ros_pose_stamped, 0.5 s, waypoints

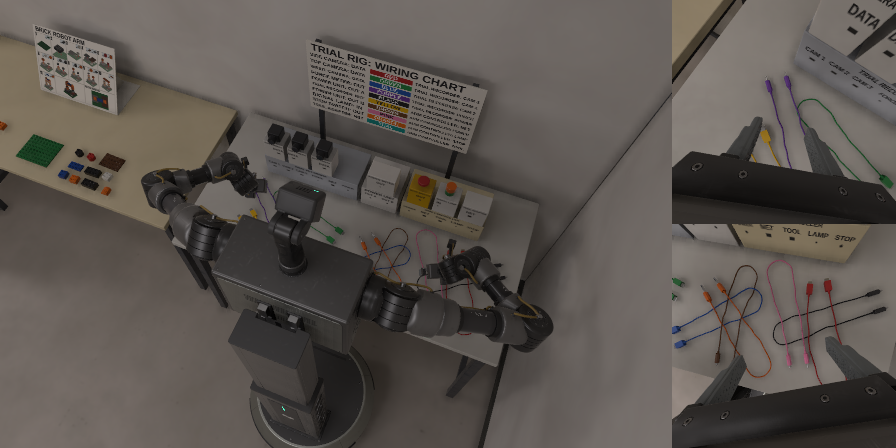R 390 -341 209, 33 16 -93, 42 -91 0, 110. L 490 398 159, 43 14 -89, 31 -95 0, 59. Base. Camera -400 -304 1874, 44 19 -88, 37 -93 -1
right_pose: {position: {x: 0.3904, y: -0.3415, z: 0.2091}, orientation: {x: -0.959, y: -0.212, z: -0.184, w: 0.042}}
right_gripper: {position: 0.1100}
left_pose: {position: {x: 0.4901, y: 0.3977, z: 0.1589}, orientation: {x: -0.961, y: -0.153, z: -0.229, w: 0.038}}
left_gripper: {position: 0.0590}
base: {forward: 0.0000, left: 0.0000, turn_left: 0.000}

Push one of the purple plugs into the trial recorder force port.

right_pose: {position: {x: 0.3904, y: -0.3417, z: 0.2088}, orientation: {x: -0.959, y: -0.212, z: -0.184, w: 0.042}}
left_pose: {position: {x: 0.4973, y: 0.4025, z: 0.1554}, orientation: {x: -0.955, y: -0.182, z: -0.232, w: 0.044}}
left_gripper: {position: 0.0560}
